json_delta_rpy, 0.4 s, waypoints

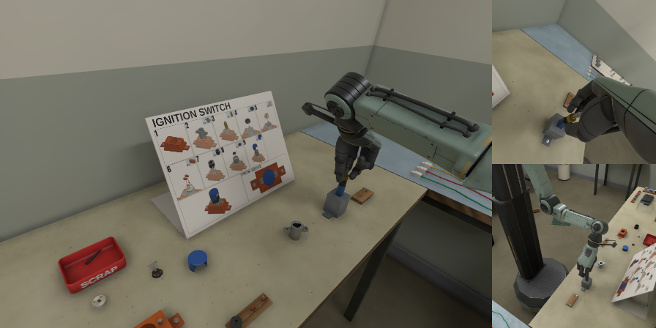R 586 -150 131, -1 2 -100, -3 -100 -2, 22, tips 19 36 149, 31 76 150, 8 77 150, -13 49 79. Base. Camera 320 458 508, 63 -58 -52, -65 -76 7

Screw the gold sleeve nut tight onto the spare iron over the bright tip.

{"arm": {"position": {"x": -0.5, "y": -0.1, "z": -1.0}, "rotation": {"roll": 0.4, "pitch": -0.5, "yaw": 34.8}, "thumb": {"thumb_x": 0.2, "thumb_y": 0.6, "thumb_z": 0.0}, "index": {"index_x": 0.0, "index_y": -0.1, "index_z": 0.0}, "middle": {"middle_x": 0.0, "middle_y": 0.3, "middle_z": 0.0}, "ring": {"ring_x": 0.0, "ring_y": -0.2, "ring_z": 0.5}}}
